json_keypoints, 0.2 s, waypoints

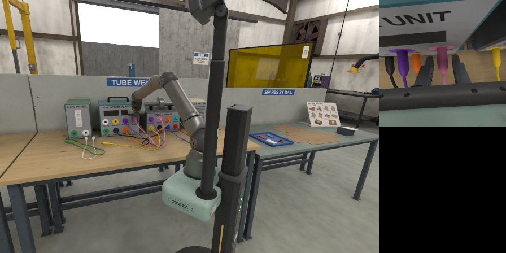R 715 -253 122, 40 -30 -87, -60 -80 0, 31. Base. Camera -348 832 530, 46 -84 -28, -87 -50 5
{"arm": {"points": [667.5, -217.0, 225.8, 730.7, -232.4, 121.8, 700.3, -273.2, 121.8]}, "base": [0.0, 0.0, 0.000]}

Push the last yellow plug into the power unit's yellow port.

{"arm": {"points": [660.7, -211.6, 237.7, 724.0, -227.0, 133.8, 693.6, -267.8, 133.8]}, "base": [0.1, 0.0, 0.000]}
